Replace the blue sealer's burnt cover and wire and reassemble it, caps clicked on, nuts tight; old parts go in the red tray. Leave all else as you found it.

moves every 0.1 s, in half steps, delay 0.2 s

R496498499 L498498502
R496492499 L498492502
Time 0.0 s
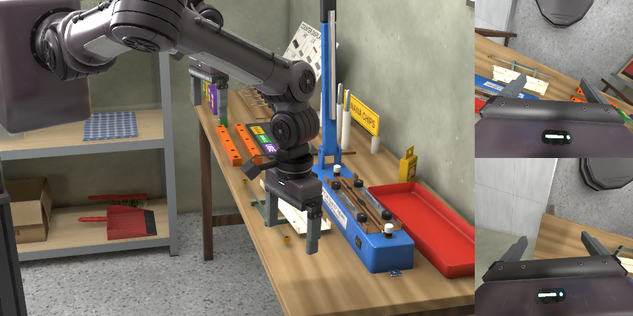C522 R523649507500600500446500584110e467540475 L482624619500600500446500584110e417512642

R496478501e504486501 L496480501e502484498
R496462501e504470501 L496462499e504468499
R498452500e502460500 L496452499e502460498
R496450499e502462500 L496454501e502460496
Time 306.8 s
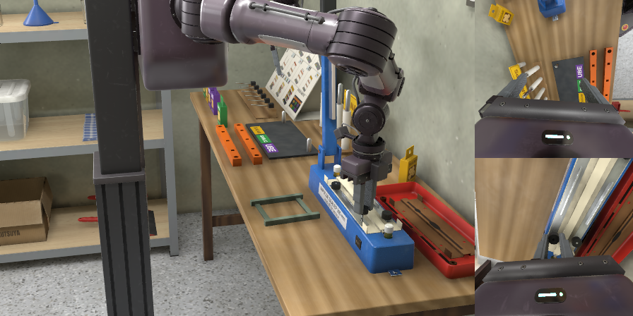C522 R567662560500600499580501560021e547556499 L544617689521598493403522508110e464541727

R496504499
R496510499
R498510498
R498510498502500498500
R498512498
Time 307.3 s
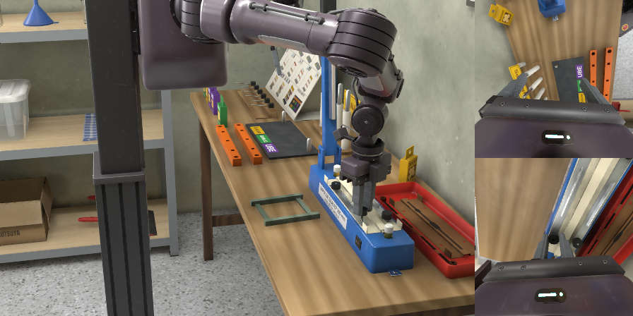C522 R567664560499600499580501560021e547557500 L544617689521598493403522508110e465541727

R498510498
R498508500
hold
hold
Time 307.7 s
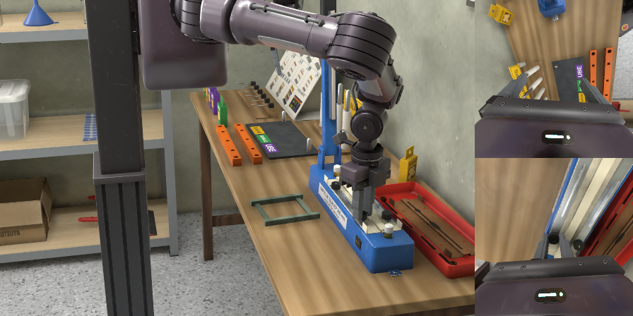C522 R567666560500600500580500560021e547558500 L544617689521598493403522508110e465541727

R496500499500550500500
R496500499500600500500
R496500499500616500500
R496500498500618500500
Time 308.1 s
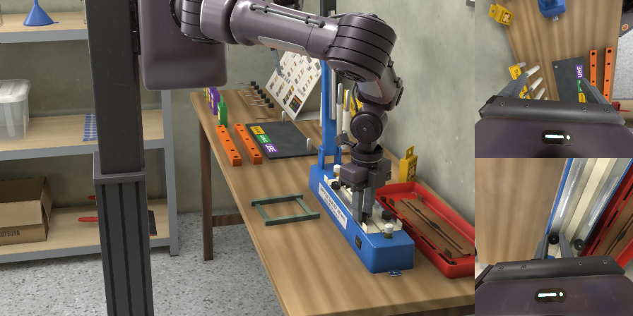C522 R567666560501600500593499538021e546560499 L544617689521598493403522508110e465541727

R498500498502618500500e496512499
R498500498502618500500
R498500498500616500500
R498500498500616502500
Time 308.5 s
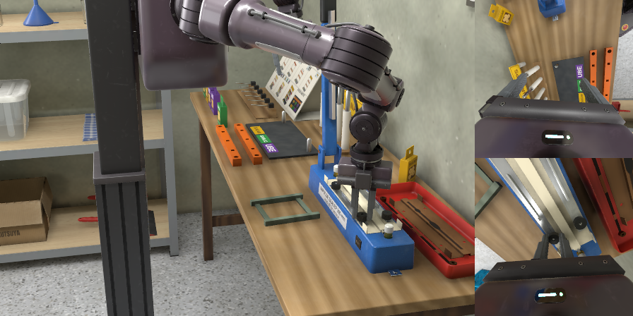C522 R567666560501600500587499451021e545563498 L544617689521598493403522508110e465541727

R498500498500618500500
R498500498500618500500
R498500498500618500500
R498500498500618500500e498512502
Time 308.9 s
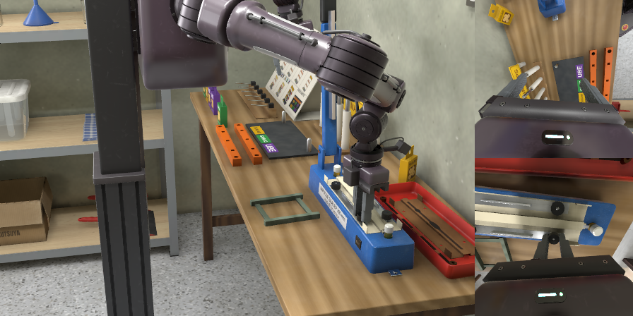C522 R567666560500600500516500401021e543567497 L544617689521598493403522508110e465541727

R498500498500616500500
R498500498500616500500
R498500498500618500500
R498500498500618500500e498510502
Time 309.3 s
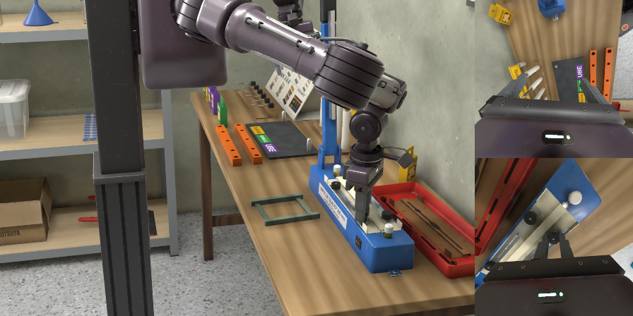C522 R567666560500600500433500426021e542570496 L544617689521598493403522508110e465541727

R498500498500616500500
R496500498500616500500
R496500498500618500500
R496500498500618500500
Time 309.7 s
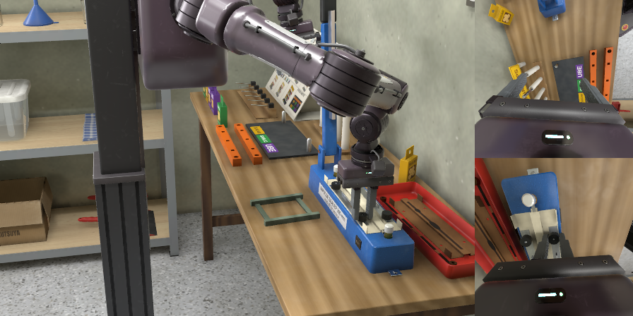C522 R567666560500600500400500506021e540573496 L544617689521598493403522508110e465541727

R496500498500618500500e498508502
R496500498500616500500e504498502
R496500498500616500500e504494501
R496500498500610500510
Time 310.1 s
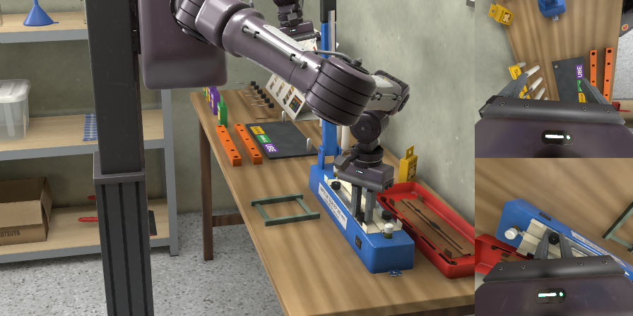C522 R567666560500600500452500588021e539575496 L544617689521598493403522508110e465541727

R496500498500568500506
R496500498500524500500
hold
hold
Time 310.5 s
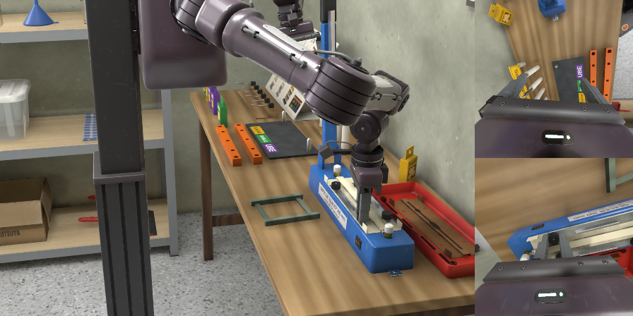C522 R567667560500600500504500600026e539575496 L544617689521598493403522508110e465541727

R500498500
R500498500500490500500
R498498500500448500500
R498498500500406500500
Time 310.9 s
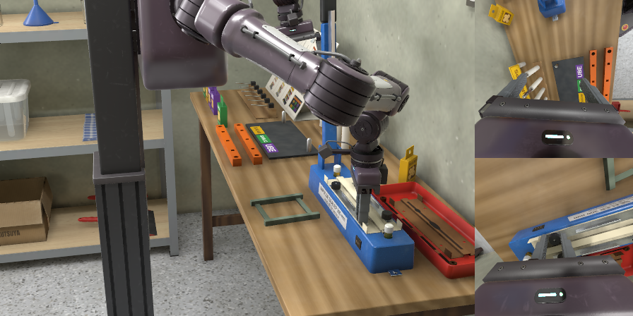C522 R567667560500600500503500600027e539575496 L544617689521598493403522508110e465541727

R498498500502388500500e510484503
R498498500502382500500
R500498498500382500500
R498500498500384500500
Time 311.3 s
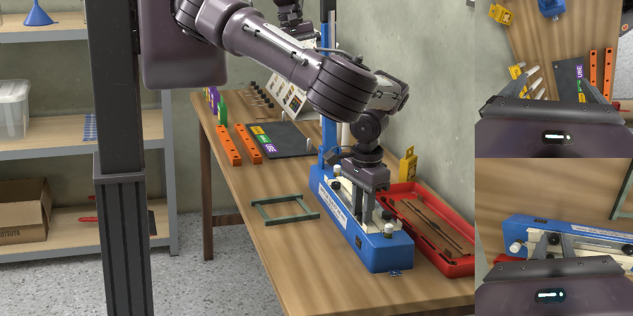C522 R567666560499600500437499578027e540572496 L544617689521598493403521508110e465541727

R498500500500382498500
R498500500500382498500e511484507
R500498500500382500500
R498498498500384500500
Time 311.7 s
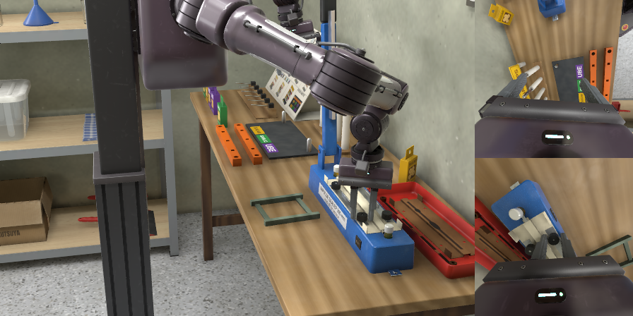C522 R567667560500600500400500499027e542570496 L544617689521598493403522508110e465541727

R498498500500384500500
R498498498500384500500
R498500498500382500500e509482505
R500500498500382500500
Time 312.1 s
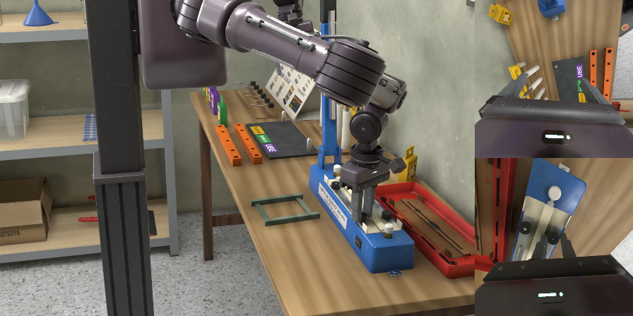C522 R567666560500600500438499421027e543567497 L544617689521598493403522508110e465541727

R500498500500384500500
R498498500502384500500
R498498500502382500500e507484505
R498500498500382498500
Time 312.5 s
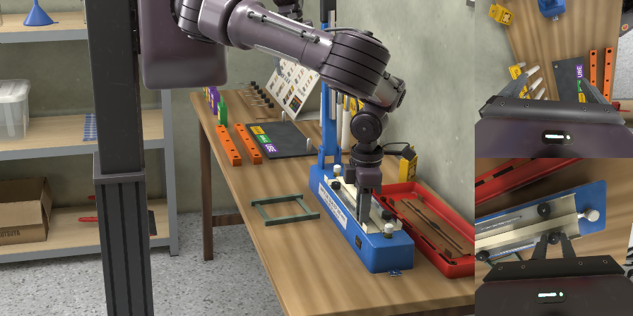C522 R567666560500600500534500406027e545564498 L544617689521598493403522508110e465541727

R498498500500382498500
R496498499500382500500e511480511
R498498500500384500500
R498500500500384500500
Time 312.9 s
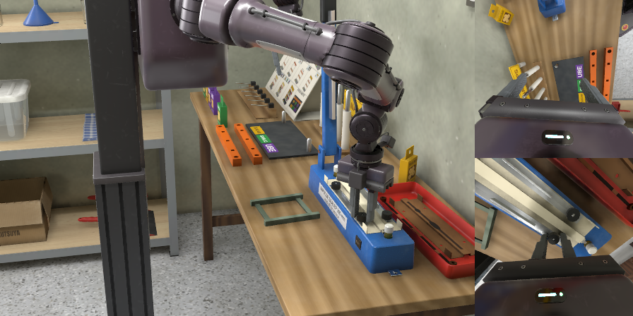C522 R567666560501600500591499458027e546560499 L544617689521598493403522508110e465541727

R498500498500382500500
R500498498500390500473
R498498500500432500500
hold
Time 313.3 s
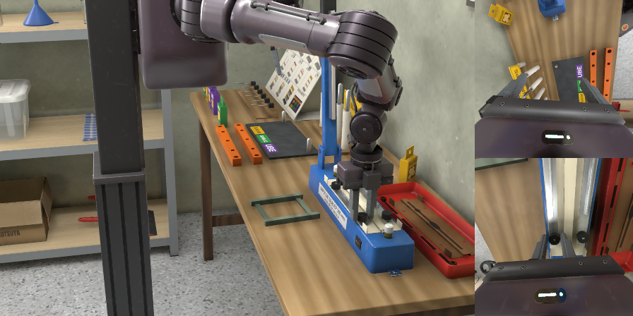C522 R567666560500600500585500553027e548556501 L544617689521598493403522508110e465540727

hold
R498500498500508500500
R498500498500550500500e502502502
R498500498500596500500
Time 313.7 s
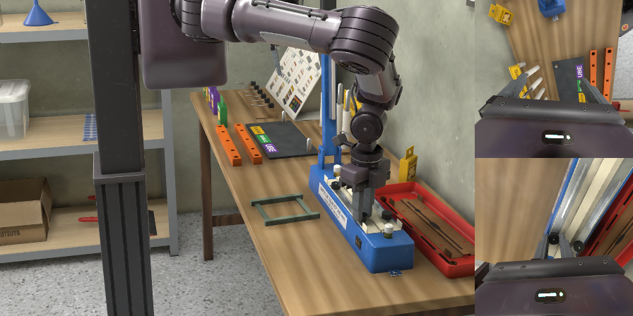C522 R567666560500600500580500560021e548556501 L544617689521598493403521508110e465540727

R498500498500614500500
R498500498500616500500
R496500498500616500500
R496500498502618500500
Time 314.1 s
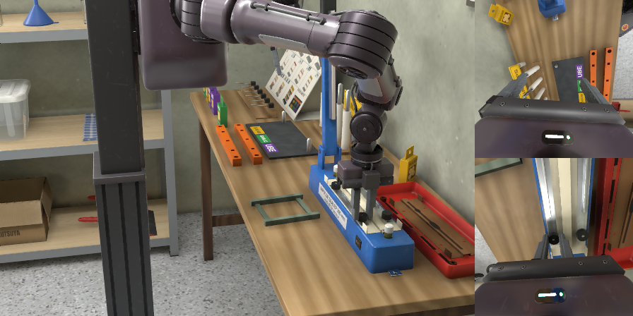C522 R567666560501600500600499494021e547559500 L544617689521598493403522508110e465541727

R496500498502618500500e494514497
R496500498500618500500
R496500498500618500500
R496500498500618500500
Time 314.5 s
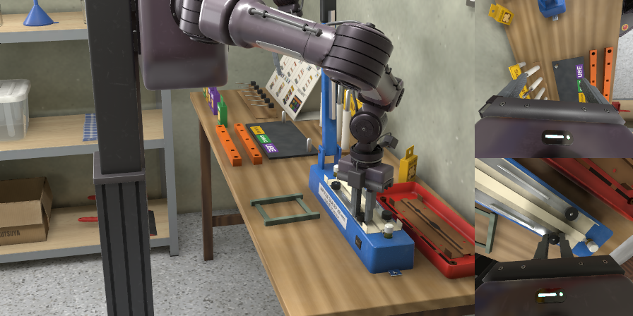C522 R567666560501600500558499418021e545563498 L544617689521598493403522508110e465540727

R496500498500616500500
R496500498502616500500e496512499
R496498498502618500500
R496498498500618500500
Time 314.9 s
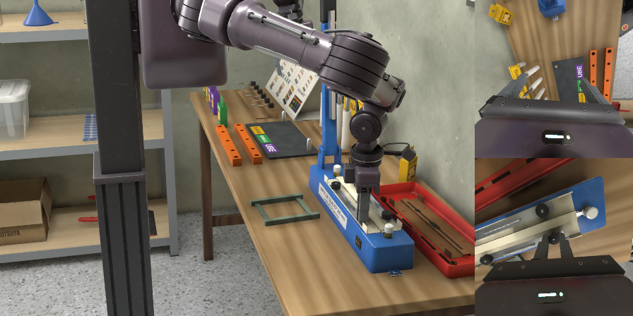C522 R567666560500600499472499404021e544566497 L544617689521598493403521508110e465541727

R496498498500616500500
R496498498500616500500
R496498498500618500500e498510502
R496498498500618500500
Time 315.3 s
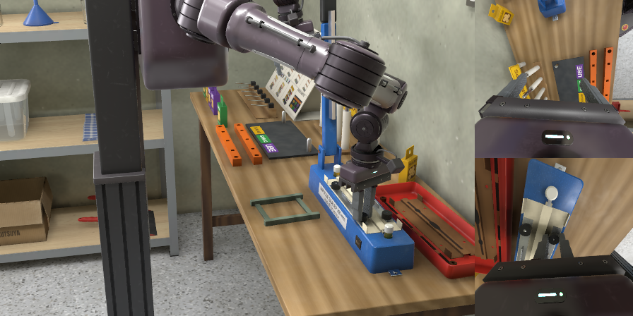C522 R567667560500600500407500462020e542570496 L544617689521598493403521508110e464541727

R496498498500616500500
R498498498500616500500
R498498498500618500500e498510502
R498498498500618500500
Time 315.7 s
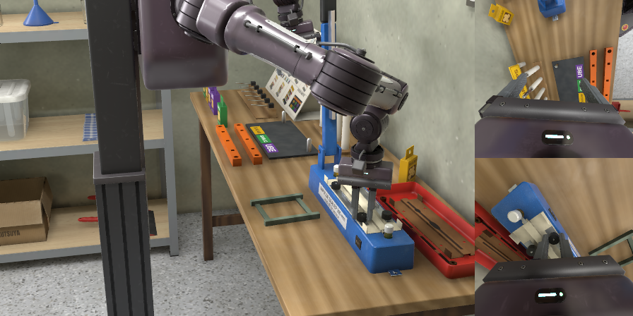C522 R567667560500600500413500549020e540573496 L544617689521598493403521508110e464541727

R498498498500616500500
R498498498500608500510
R498498498500568500506
R498498498500524500500
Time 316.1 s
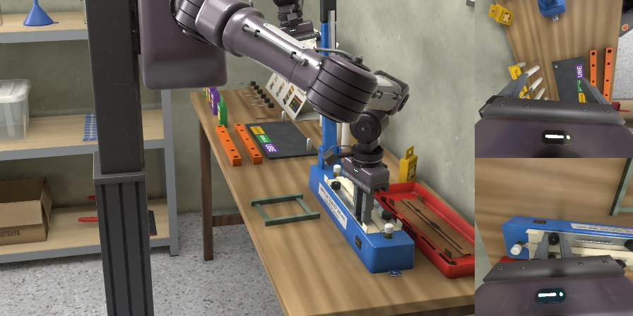C522 R567667560500600500483500599020e539575496 L544617689521598493403522508110e464541727

hold
hold
hold
hold
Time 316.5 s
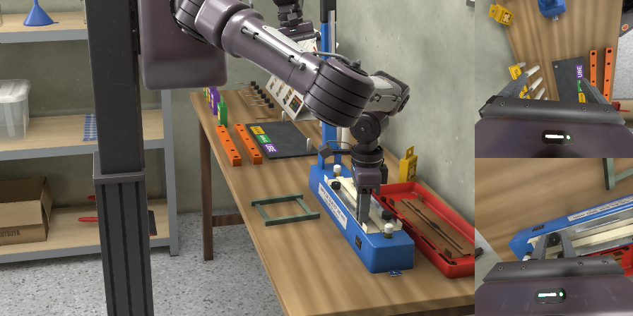C522 R567666560500600500504500600026e539576495 L544617689521598493403522508110e465541727

hold
R498498500500450500500e508490503
R498498500500400500500
R498500500500384500500
R496500498500382500500
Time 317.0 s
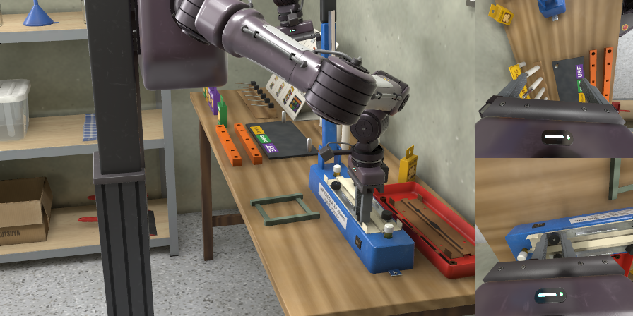C522 R567666560500600500466500594026e540574496 L544617689521598493403521508110e465541727

R498498498500382500500e510484503
R498498500500382500500
R498498500500384500500
R498500500500384500500
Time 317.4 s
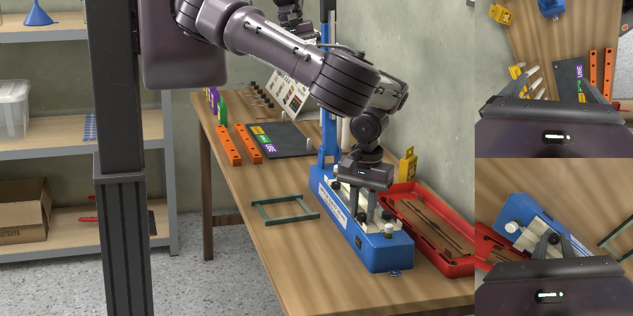C522 R567666560500600500405500532026e541571496 L544617689521598493403522508110e465541727

R498500498500382500500e509484505
R498500498500382500500
R498498500500384500500
R498498500500384500500
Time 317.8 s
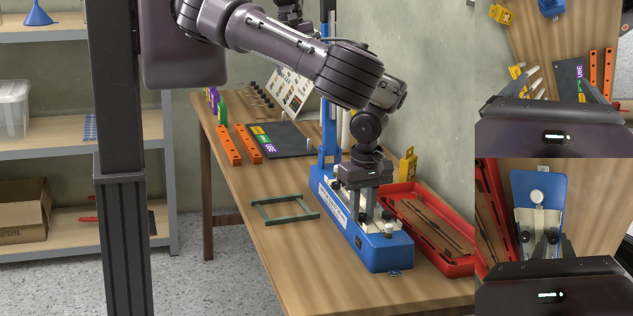C522 R567667560500600499416499446026e543568497 L544617689521598493403522508110e465541727

R498498498500384500500e508484503
R500498498502382500500
R500500500502382500500
R498500498500384500500e509484507
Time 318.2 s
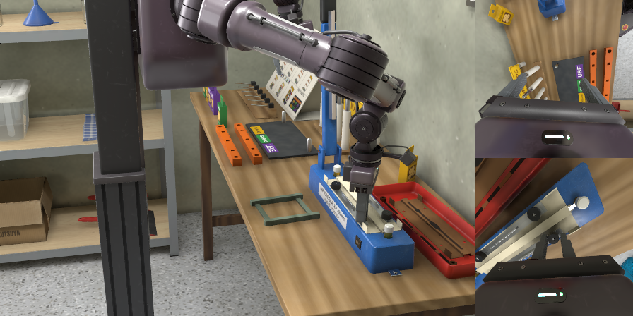C522 R567666560500600500490500400026e544565497 L544617689521598493403521508110e465541727

R498498500500384498500
R498498500500382500500
R498500500500382500500
R498498498500384500500e511480511
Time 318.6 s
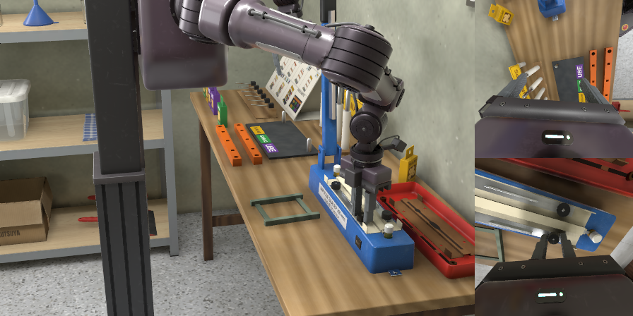C522 R567667560500600500572500430026e546562499 L544617689521598493403522508110e465541727

R498498498500382500500
R498498500502384500500
R496500499500384500500
R498498498500392500474
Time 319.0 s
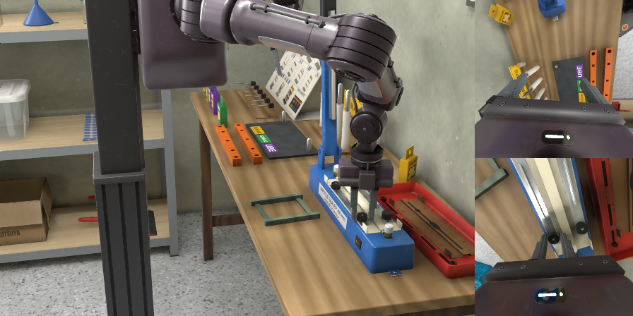C522 R567666560500600500597500523026e547558500 L544617689521598493403522508110e465541727

R500498498500432500500
R500500500
hold
R496500499500508500500e503498504
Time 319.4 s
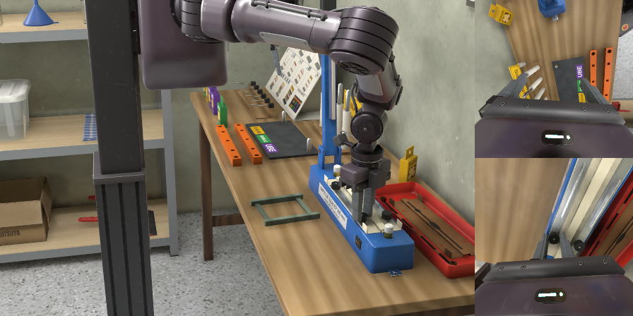C522 R567666560500600500580500561021e548556501 L544617689521598493403522508110e465541727

R496500499500550500500e500506500
R496500499500594500500
R496500499500614500500
R496500499502618500500e495514495
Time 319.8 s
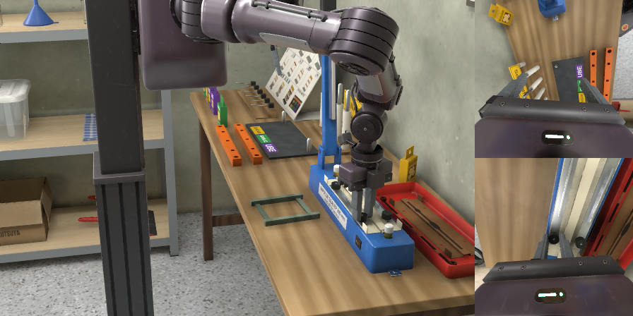C522 R567666560500600500596500528021e547557500 L544617689521598493403521508110e465541727

R498500500502620500500
R498500498500618500500
R498500498500618500500
R498500498500618500500
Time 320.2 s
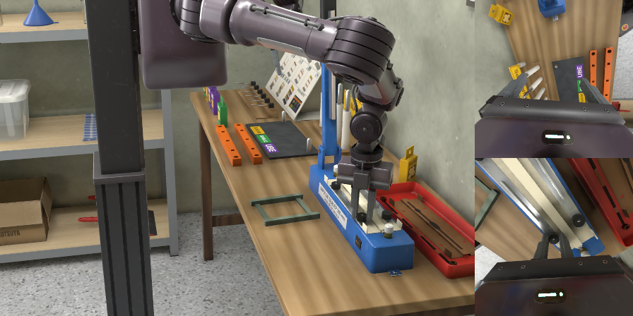C522 R567666560500600500581500442021e546561499 L544617689521598493403522508110e465541727

R498500498500616500500
R498500498500618500500e498514502
R498500498500618500500
R498500498500616500500
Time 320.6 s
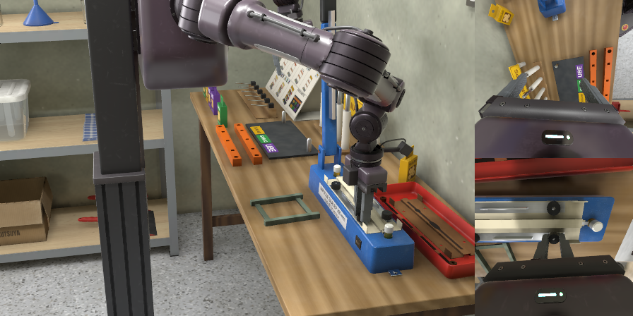C522 R567666560500600499494499400021e544565498 L544617689521598493403522508110e465541727

R498500498500616500500
R498500498500618500500e496514499
R498500498500618500500
R498500498500618500500
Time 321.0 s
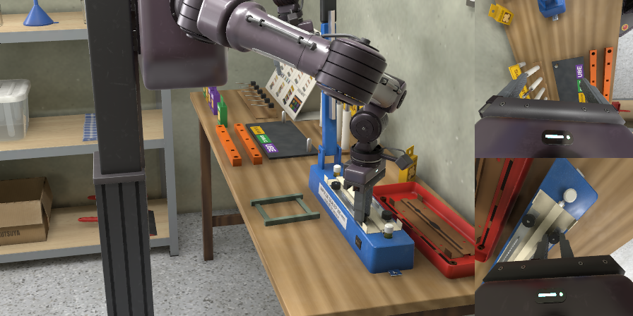C522 R567666560500600499425499434021e543568497 L544617689521598493403521508110e465541727

R498500498500616500500e496510499
R496500498500616500500
R496498498500618500500
R496498498500618500500
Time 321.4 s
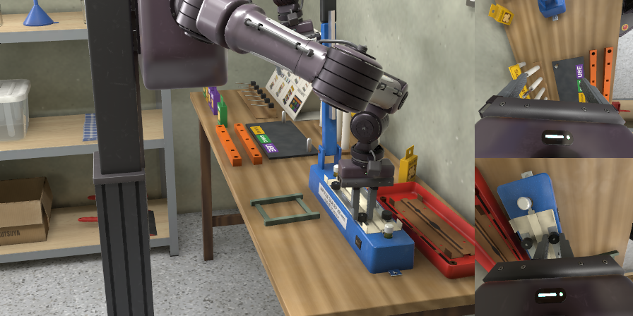C522 R567666560499600500401499517021e541571496 L544617689521598493403522508110e465540727

R496498498500618500500
R496498498500616500500e498508502
R496498498500616500500
R496498498500608500510
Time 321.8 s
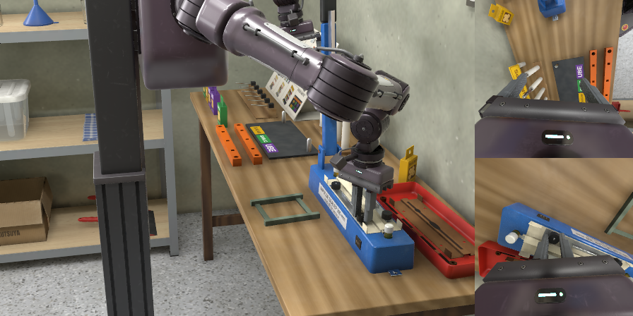C522 R567667560500600500453499588021e540574496 L544617689521598493403521508110e464541727

R496498498500568500506
hold
hold
R498498500500492500500
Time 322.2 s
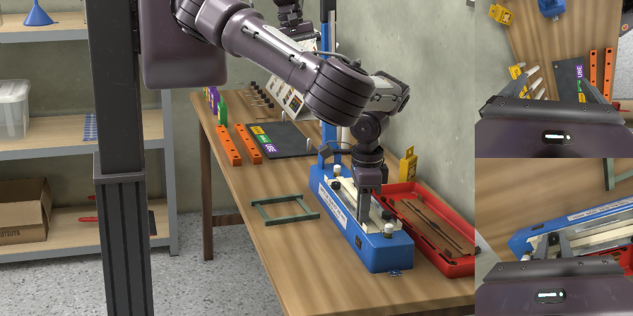C522 R567667560500600501503499600031e538575495 L544617689521598493403522508110e464541727

R500500500500450500500
R500500500500406500500
R498498500500388500500e513482506
R498498500500384500500
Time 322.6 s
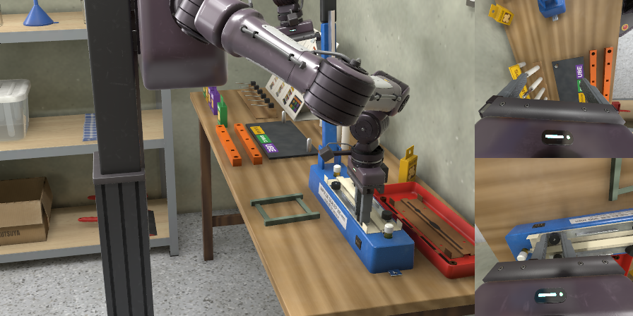C522 R567667560499600500466499594027e539575496 L544617689521598493403522508110e465540727

R498498500500382498500
R498500500500382500500
R498498498500384500500
R498498498500384500500
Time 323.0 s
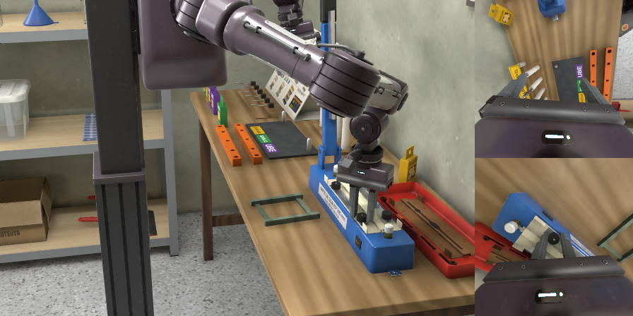C522 R567667560499600500405500532027e541571496 L544617689521598493403522508110e465541727

R500498500500384500500e511482505
R498500500500382500500
R498500500500382500500
R498500500500384500500
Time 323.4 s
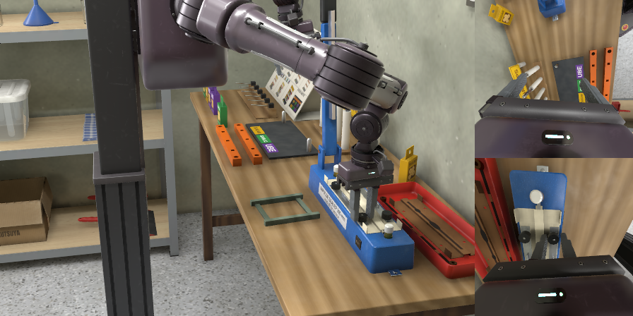C522 R567666560500600499415499447027e543568497 L544617689521598493403522508110e465541727

R498498498500384500500
R498498498502384498500e507482505
R498500498502384500500
R498498498500384500500
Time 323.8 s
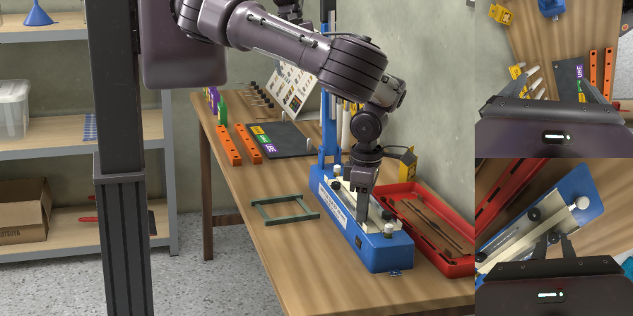C522 R567667560500600500500500400027e544565498 L544617689521598493403522508110e465541727

R498498500500382500500
R498498500500382500500e509484507
R498498500500384500500
R498498500502384500500
